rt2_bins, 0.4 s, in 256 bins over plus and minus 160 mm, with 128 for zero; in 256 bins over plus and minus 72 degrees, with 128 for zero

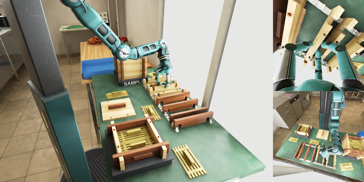R 500 -197 61, 1 0 -100, 44 90 0, 25, tips 0 -27 152, 15 9 152, -15 9 152. Base. Camera -263 -769 562, 58 64 -50, 73 -68 -2

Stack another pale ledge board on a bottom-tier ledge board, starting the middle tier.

0 128 128 126 128 128 128 218 128 132 128 125 126 128 132 126 128 128 128 128
